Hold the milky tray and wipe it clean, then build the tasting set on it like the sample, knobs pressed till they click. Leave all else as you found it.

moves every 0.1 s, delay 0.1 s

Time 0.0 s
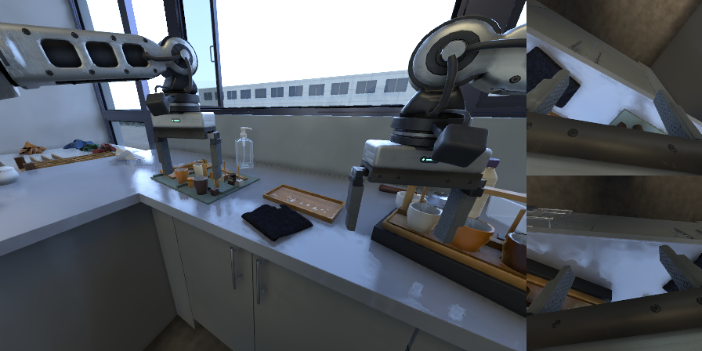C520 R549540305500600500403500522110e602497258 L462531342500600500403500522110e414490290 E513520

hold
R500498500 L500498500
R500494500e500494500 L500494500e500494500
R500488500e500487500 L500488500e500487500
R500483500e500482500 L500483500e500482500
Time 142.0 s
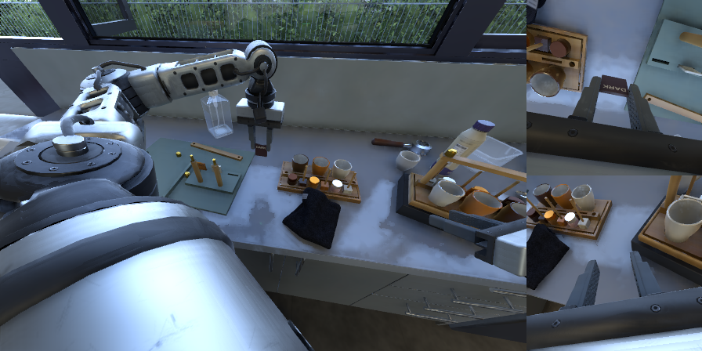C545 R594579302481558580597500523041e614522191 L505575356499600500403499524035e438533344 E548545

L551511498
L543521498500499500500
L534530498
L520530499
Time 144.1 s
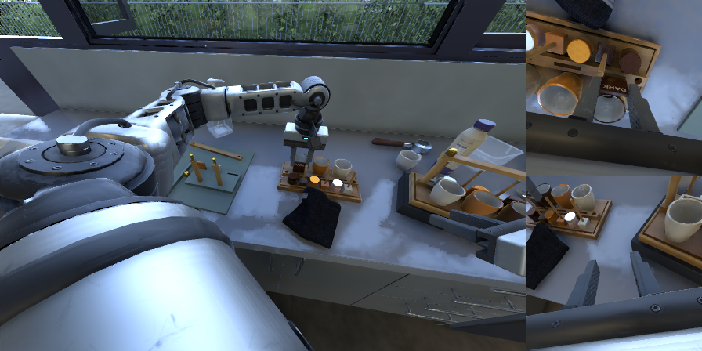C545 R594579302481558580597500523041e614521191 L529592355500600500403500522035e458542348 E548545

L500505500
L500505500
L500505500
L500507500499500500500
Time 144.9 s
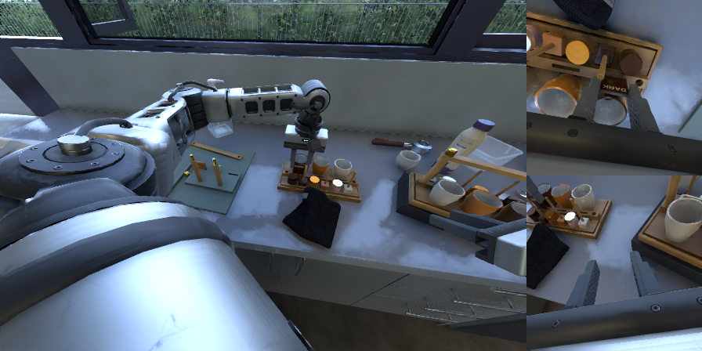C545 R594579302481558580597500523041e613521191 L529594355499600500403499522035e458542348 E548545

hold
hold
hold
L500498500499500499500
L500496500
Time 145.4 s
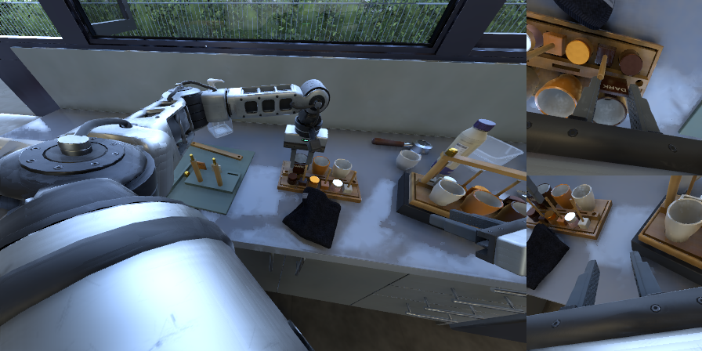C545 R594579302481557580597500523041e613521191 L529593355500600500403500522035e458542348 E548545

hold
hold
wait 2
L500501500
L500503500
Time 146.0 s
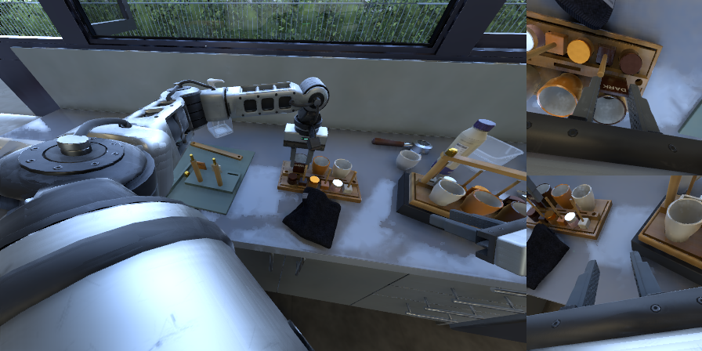C545 R594579302481557580597500523041e614521191 L529593355500600499403500522035e458542348 E548545

L500505500
L500505500
L500505500
L500505500
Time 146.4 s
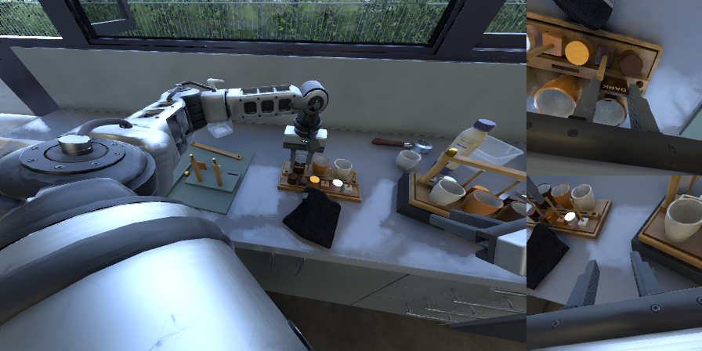C545 R594579302481557580597500523041e614521191 L529595355500600499403500522035e457543347 E548545

L500505500
L500506500
L500506500
L500504500
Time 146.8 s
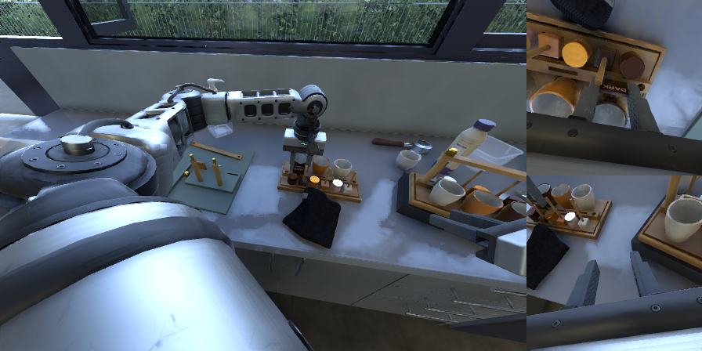C545 R594579302481557580597500523041e614521191 L529597355500600499403500522035e457543347 E548545

hold
hold
L500500500
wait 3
L500500500500500500510
L500500500500500500509
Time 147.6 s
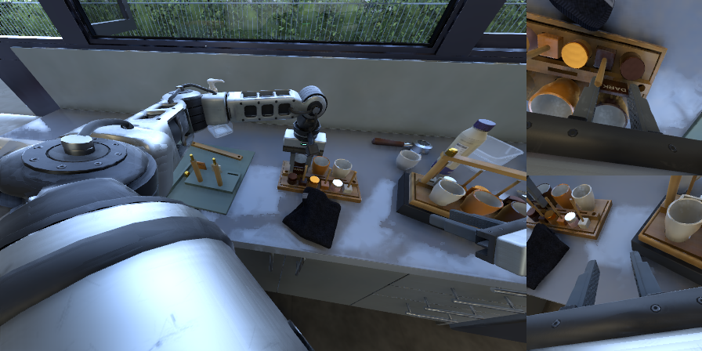C545 R594579302481558580597500523041e614521191 L529597355500600499403500522036e457543347 E548545

hold
hold
L500497500
L500490500
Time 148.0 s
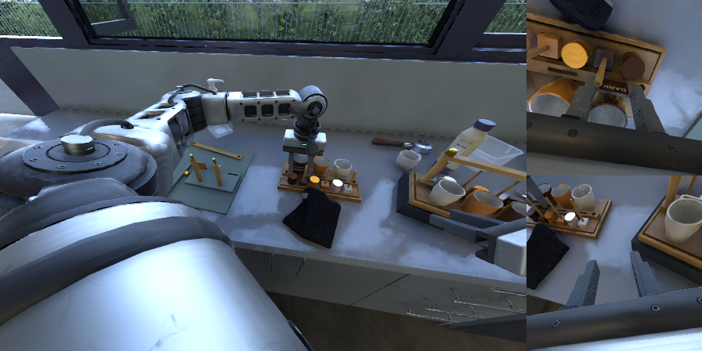C545 R594579302481558580597500523041e614521191 L529597355500600499403500522044e457543347 E548545

L495480501
L481472502
L467471503
L455480504500501500500
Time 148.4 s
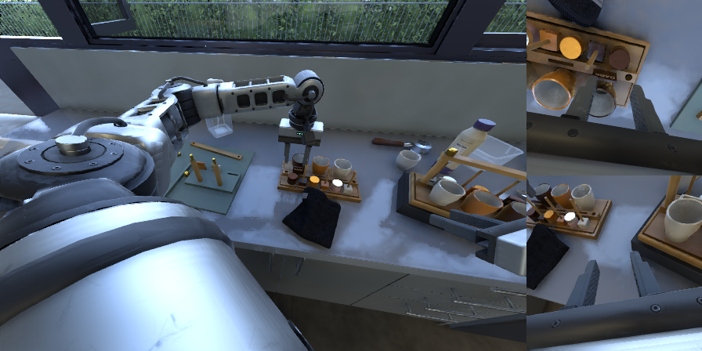C545 R594579302481557580597500523041e613521191 L522586356500600500403500522044e450539347 E548545

L449491504
L446497504500501501500
L446499504
L446500505
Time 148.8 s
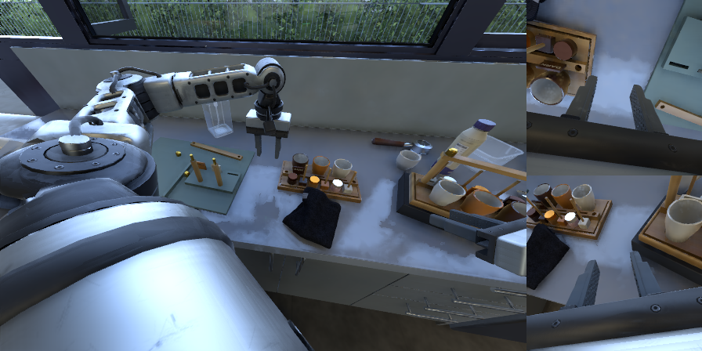C545 R594579302481557580597500523041e614521191 L498583358500600500403500524044e429533340 E548545

L446501505
L447501504500501500500
L448502504
L450505504
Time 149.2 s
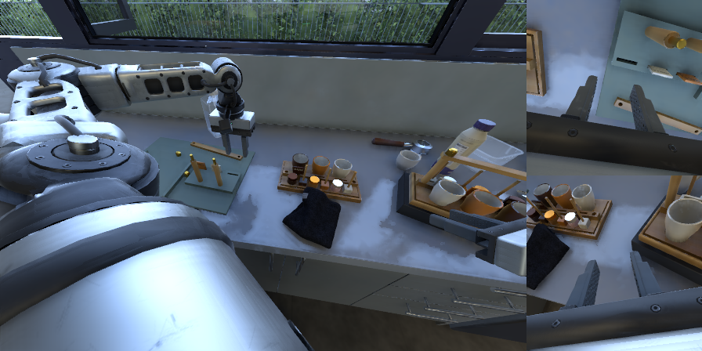C545 R594579302481557580597500523041e614521191 L475584360501600500403501525044e411525326 E548545

L457510504500500501500
L470514503e487494483
L484514501
L494508501
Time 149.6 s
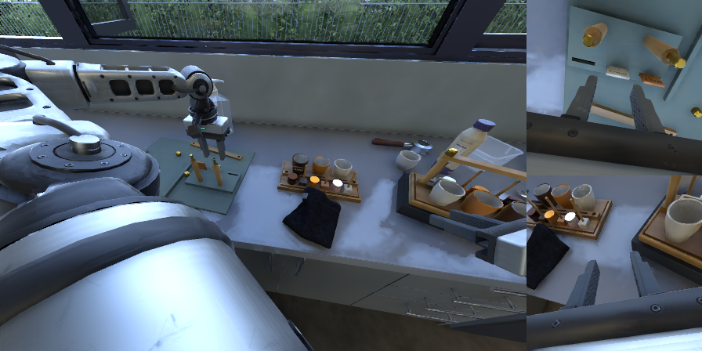C545 R594579302481557580597500523041e614521191 L461589361500600500403500525044e405521318 E548545

hold
hold
L500511500
L501521499500501500500
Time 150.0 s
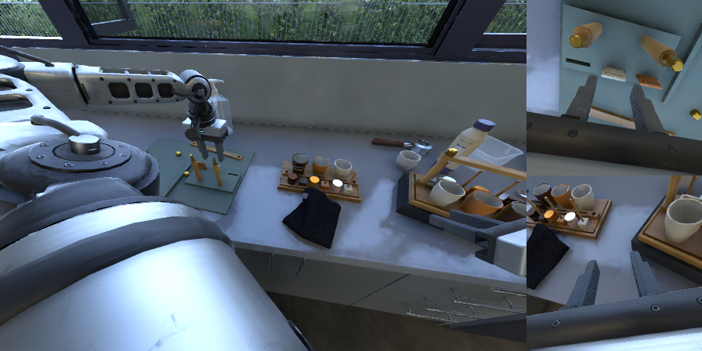C545 R594579302481557580597500523041e614521191 L461592361500600500403500524044e405521318 E548545

L501522499
L501517500
L500510500
L500504500
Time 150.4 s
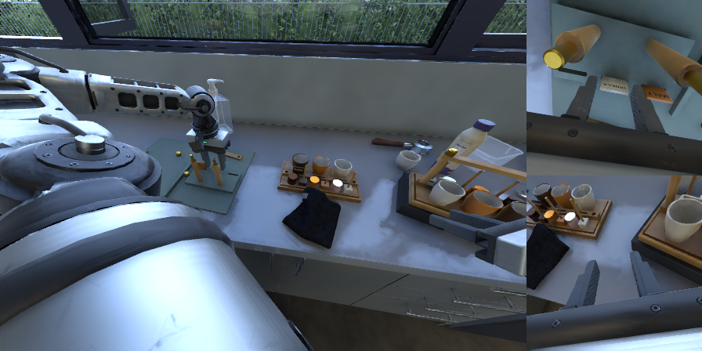C545 R594579302481558580597500523041e614521191 L461599361500600500403500525044e406522320 E548545

hold
hold
L500500500500500500479
hold
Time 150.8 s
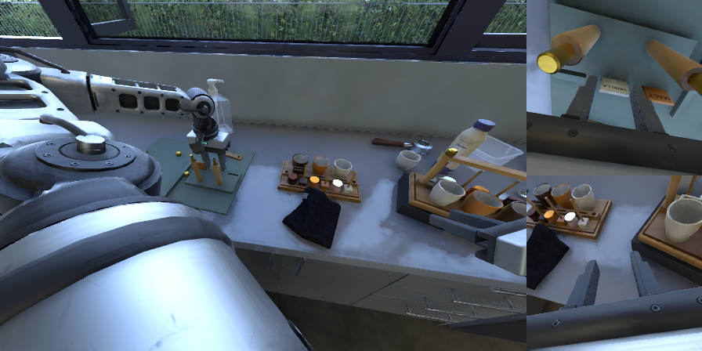C545 R594579302481557580597500523041e614521191 L461600361500600500403500525035e406522320 E548545

hold
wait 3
L500490500
L501477500
L505465500
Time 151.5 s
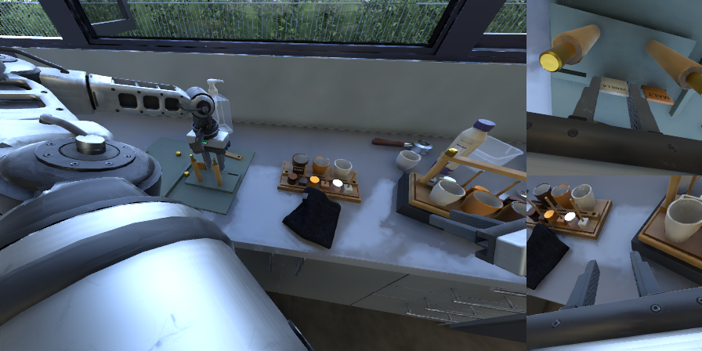C545 R594579302481558580597500523041e614521191 L461597361500600500403500525035e405521319 E548545

L511459501
L524461502
L538468502500499500500
L548479503
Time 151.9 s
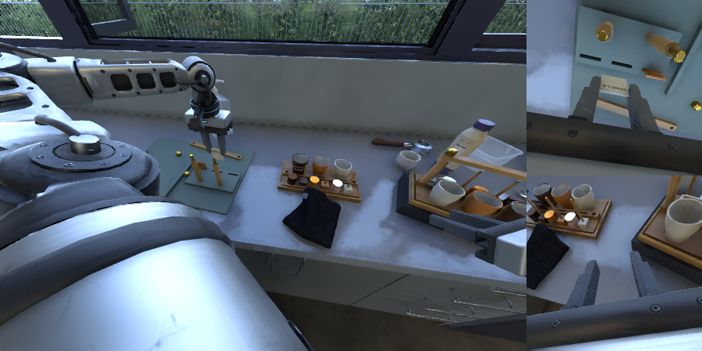C545 R594579302481557580597500523041e614521191 L469580362500600500403500525035e410524324 E548545

L552490504
L555496504
L555499503
L555500501500499499500e546512526
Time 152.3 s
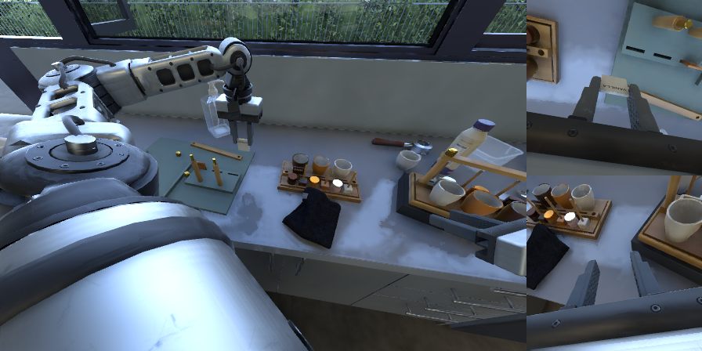C545 R594579302482558580597500523041e614521191 L492575363499600500403499525035e428533339 E548545

L555500498e547510521
L554500495e548509517
L554502493
L554501490
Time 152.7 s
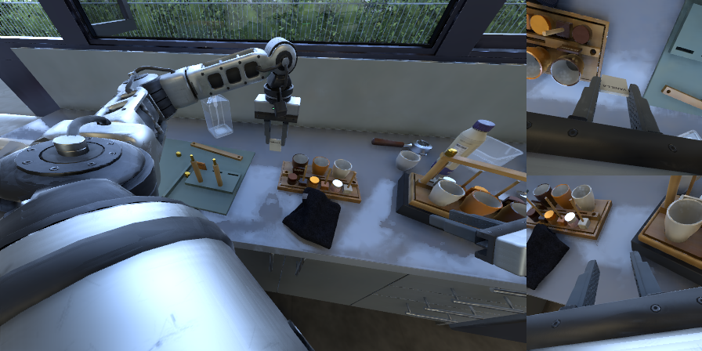C545 R594580302481558580597500523041e614522191 L516576362500600500403500524035e450537347 E548545

L553500487
L552500485500499500500
L552501483
L552505483
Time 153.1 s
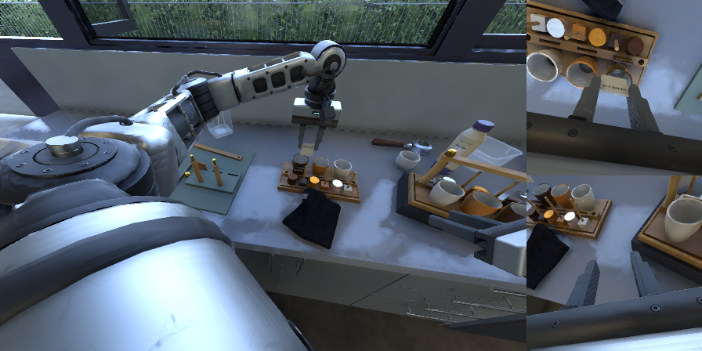C545 R594580302482558580597500523041e614522191 L539576356499600500403499523035e473539348 E548545

L549511484500500499500
L542521487
L532529490
L519530494
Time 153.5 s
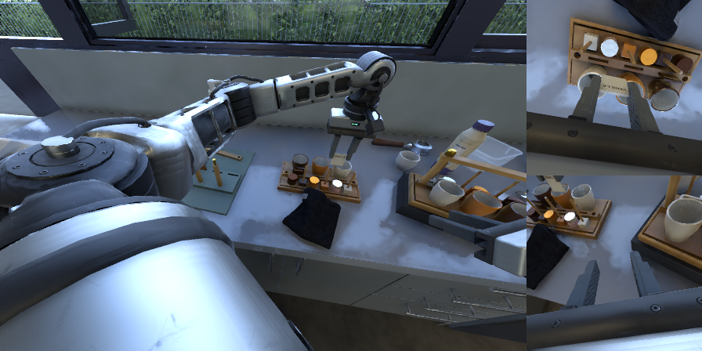C545 R594580302481558580597500523041e613522191 L559583349499600500403499523035e490541344 E548545

L507525498
L501515499
hold
hold
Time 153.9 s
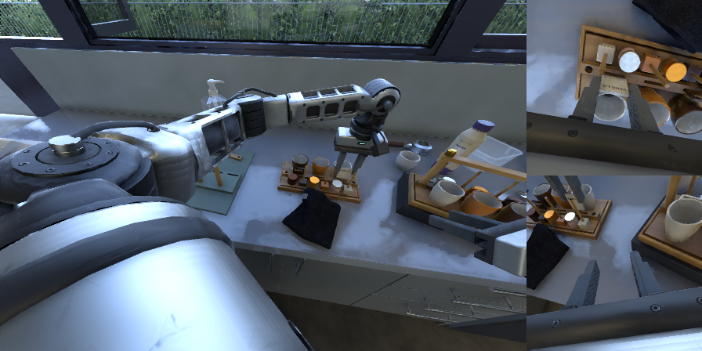C545 R594580302481558580597500523041e614522191 L563591348500600500403500523035e491544343 E548545

hold
L500501500
L500503500501500500500
L500505500
L499505500
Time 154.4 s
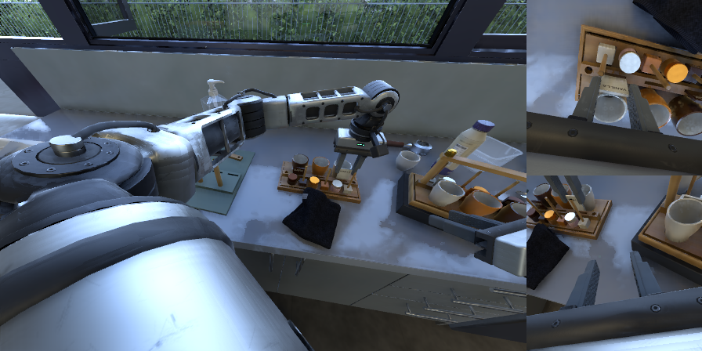C545 R594580302481558580597500523041e614522191 L563592348500600501403500523035e491545343 E548545

L499505500
L500505500
L501506500
L500506500
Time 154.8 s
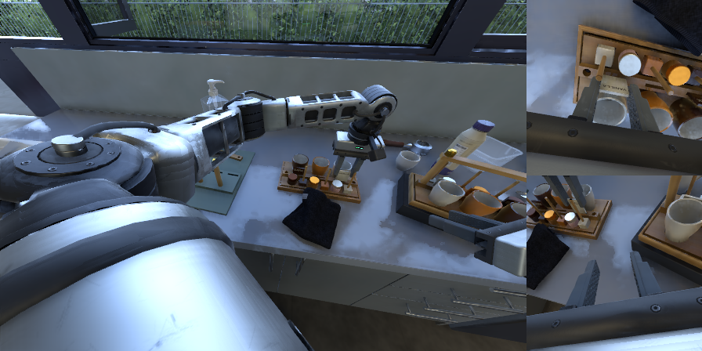C545 R594580302481558580597500523041e614522191 L563595348500600501403500523035e491546342 E548545

L500505500
L500505500
L500505500
hold
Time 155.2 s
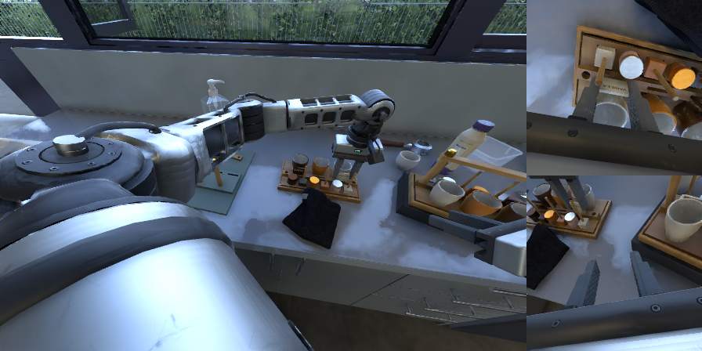C545 R594580302481558580597500523041e614522191 L563597348500600501403500523035e491547342 E548545

L500500500
hold
hold
L500500500501500500510
L500500500501500500509
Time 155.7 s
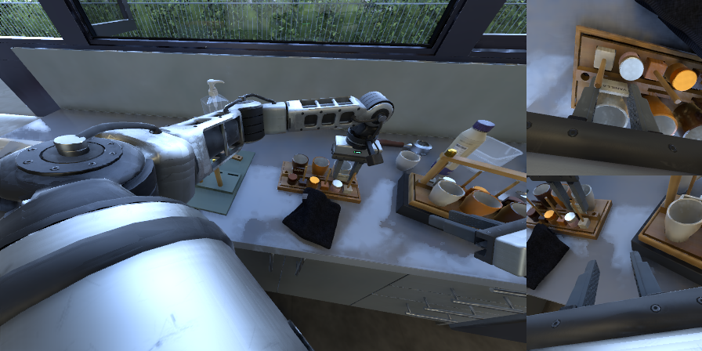C545 R594580302481558580597500523041e614522191 L563597348500600501403500523045e491547342 E548545

hold
hold
L500498500
L500490500
L498479500
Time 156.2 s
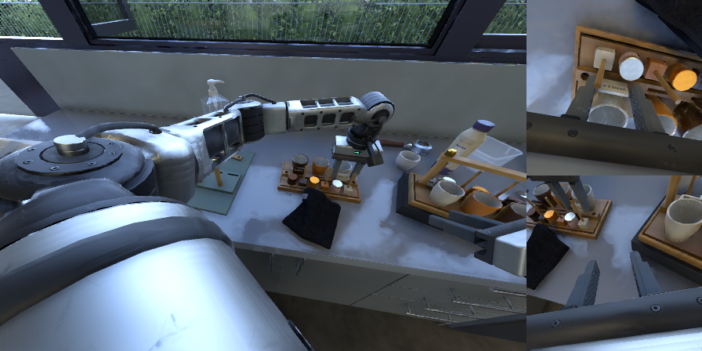C545 R594580302481558580597500523041e614522191 L563597348500600502403499523044e491546342 E548545

L491466501
L482459502
L468465504
L457477506499500500500
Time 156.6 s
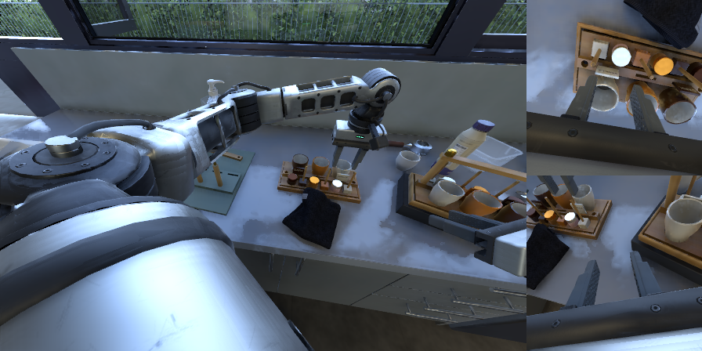C545 R594580302481557580597500523041e613522191 L557582348500600502403500523044e483540346 E548545

L450488508
L447496508
L447499507500501500500
L447501507
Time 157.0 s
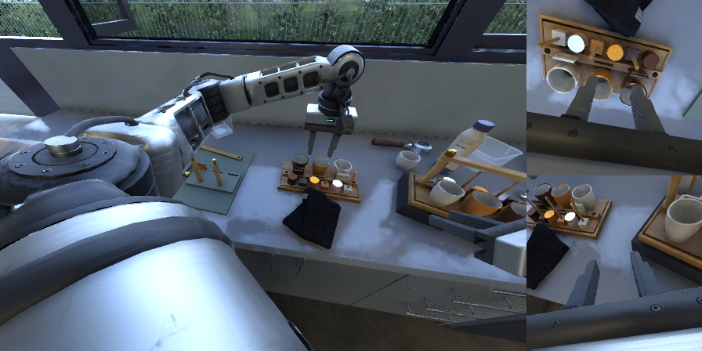C545 R594580302481557580597500523041e614522191 L535577352501600501403500523044e461539348 E548545

L447501508499501501500
L446501508
L447500507
L447500507
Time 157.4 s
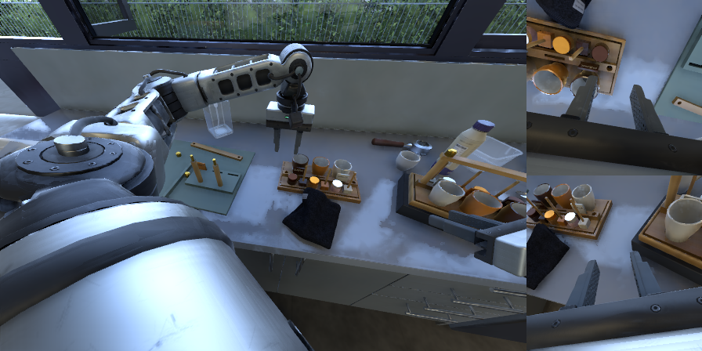C545 R594580302481557580597500523041e614522191 L511577355501600501403500524044e438536344 E548545

L447500508
L447500508500501501500
L447500508
L448500507
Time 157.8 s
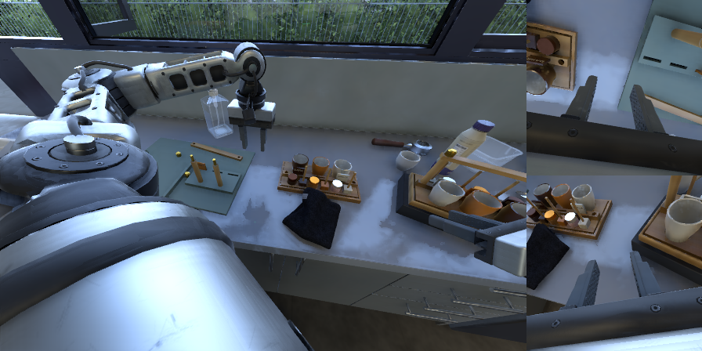C545 R594580302481557580597500523041e614522191 L488577359500600501403500525044e418528332 E548545

L448500508e467485468
L447501508e471488467
L447504507
L450509507500501501500
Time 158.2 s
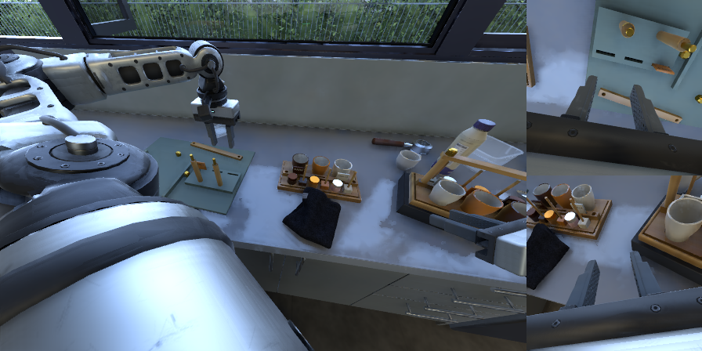C545 R594579302481557580597500523041e614521191 L465577362501600501403500525044e405521318 E548545

L457519507
L466525506
L480525503500500500500
L491521501
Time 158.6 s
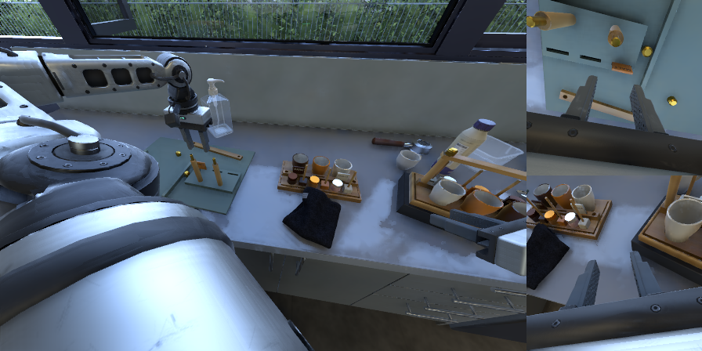C545 R594579302481557580597500523041e614521191 L448585365500600500403500526044e401518311 E548545

L498512500
hold
hold
hold
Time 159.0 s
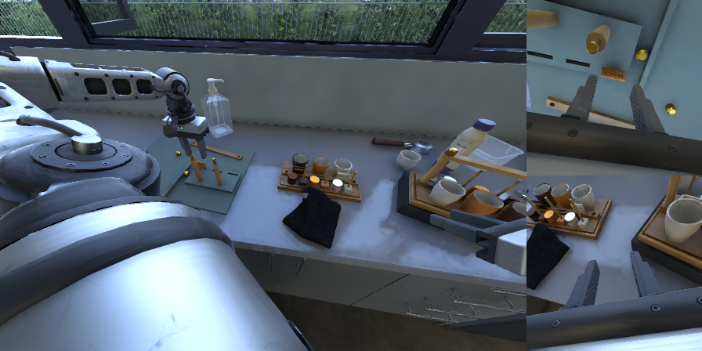C545 R594579302481558580597500523041e614521191 L447590365500600500403500526044e401518311 E548545

L500500500
L500503500
L501512500
L501521500500499500500
L501521500
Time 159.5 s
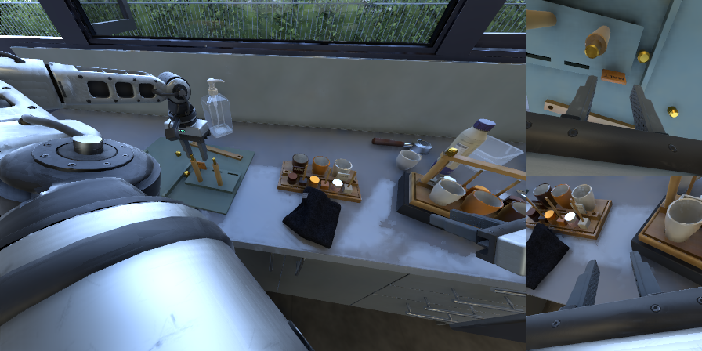C545 R594579302481558580597500523041e613521191 L447595365500600500403500525044e402518312 E548545

L501516500
L500509500500500500500
L500504500
L500501500
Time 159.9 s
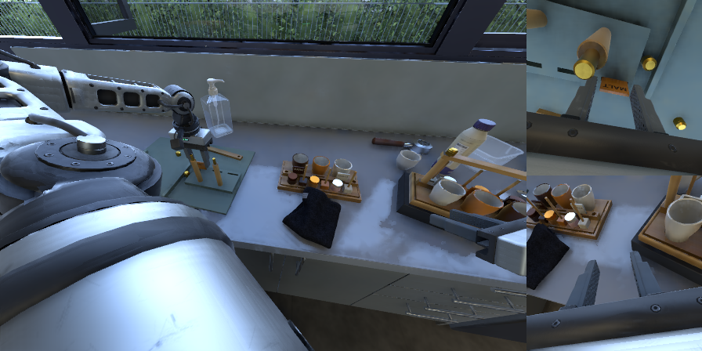C545 R594579302481558580597500523041e614521191 L447599365500600500403500525044e402519314 E548545

hold
L500500500500500500479
hold
hold
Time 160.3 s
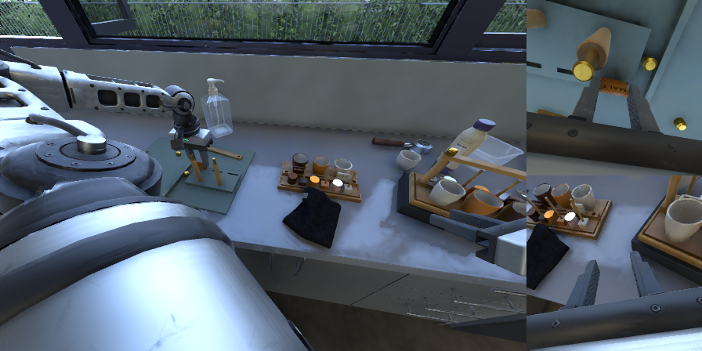C545 R594579302481557580597500523041e614521191 L447599365500600500403500525035e402519314 E548545

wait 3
L500489500
L500477500e497501495
L504467499e496502494
L510460498
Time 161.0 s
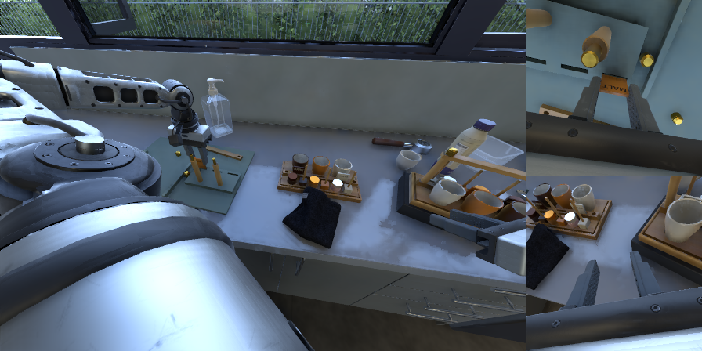C545 R594579302481557580597500523041e614521191 L447593365500600500403500525035e401519312 E548545

L522461497
L535467496
L545479494
L550489494500499500500
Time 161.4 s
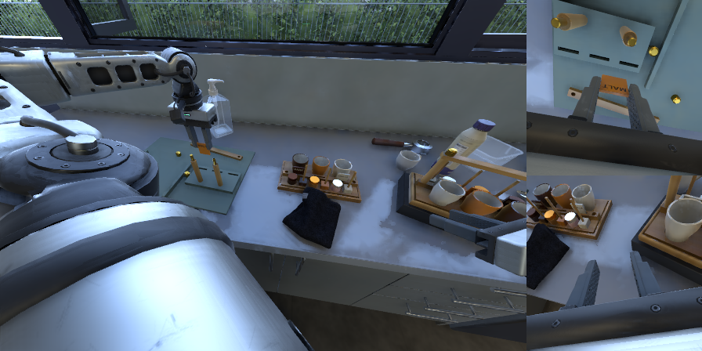C545 R594579302481558580597500523041e614521191 L459577363500600500403500525035e405521318 E548545

L553496494
L554500493
L553501493
L553500494
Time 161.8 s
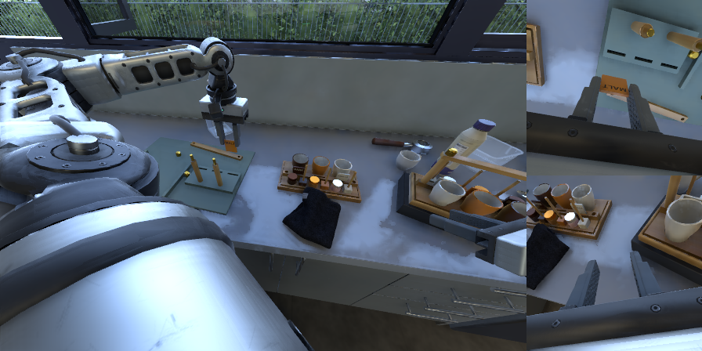C545 R594579302481558580597500523041e614521191 L482575360499600500403499524035e419529333 E548545

L553500494500499499500
L553501493
L552500493e548511521
L552500493e548508517
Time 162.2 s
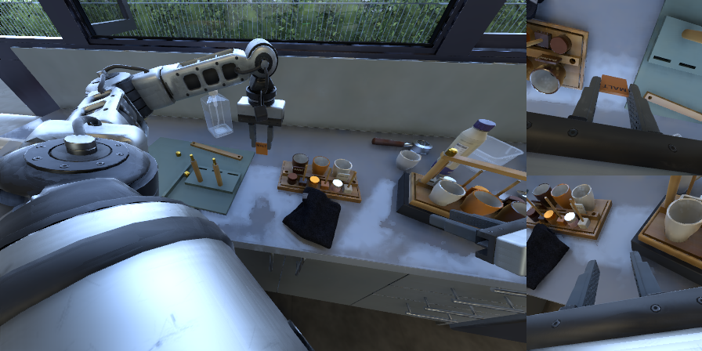C545 R594579302482558580597500523041e614521191 L505575357500600500403500523035e439536344 E548545

L553500494e549508513
L553502494e550508509
L552506493e549506505
L549512493500499499500
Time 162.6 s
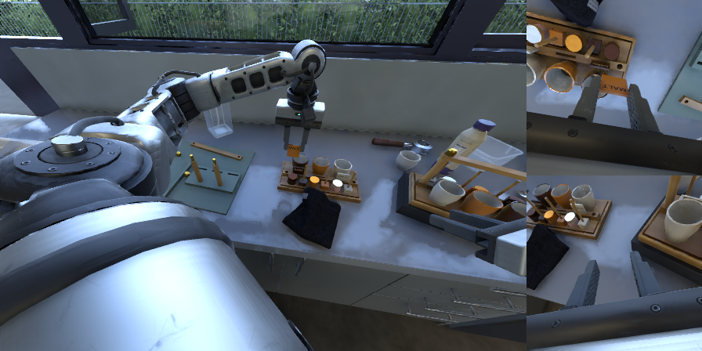C545 R594579302482558580597500523041e614521191 L529576354499600500403499523035e462539348 E548545

L541521495
L531530497
L518530498
L508524499
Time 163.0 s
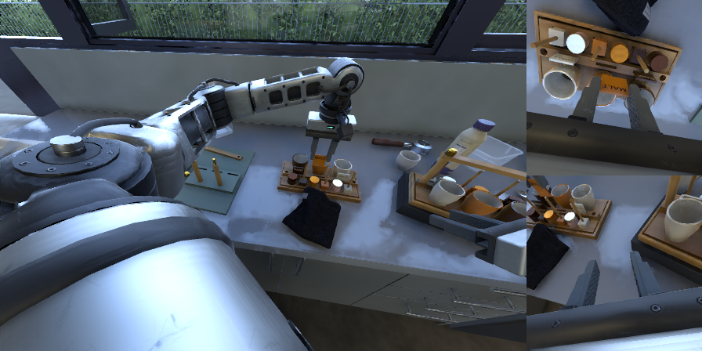C545 R594579302481558580597500523041e613521191 L545586352500600500403500523035e474543347 E548545

L502513500
hold
hold
L499501500
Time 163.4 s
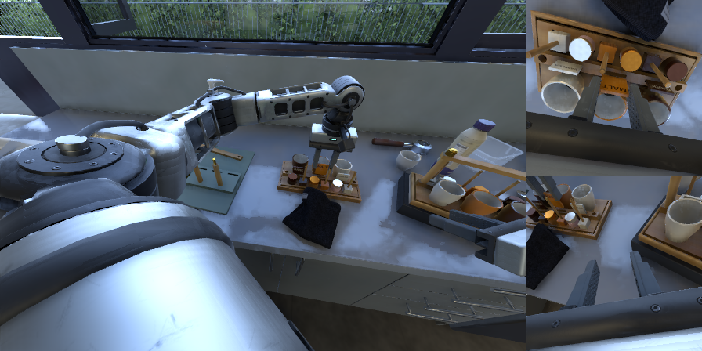C545 R594579302481557580597500523041e614521191 L546591352500600501403500523035e474545347 E548545

hold
L499502499
L500504499
L500506499
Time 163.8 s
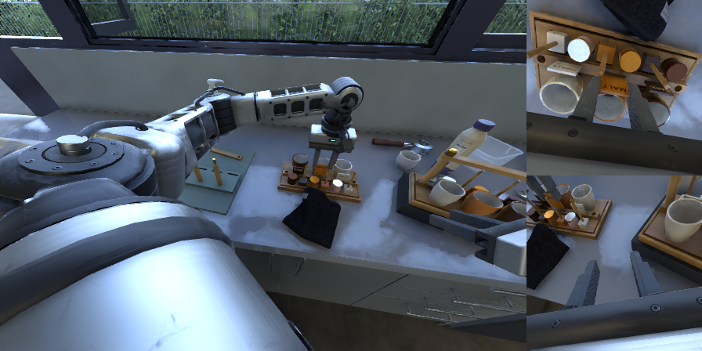C545 R594579302481557580597500523041e614521191 L546592352500600501403500523035e474545347 E548545

L500506500
L500505500
L500505500
L500506500
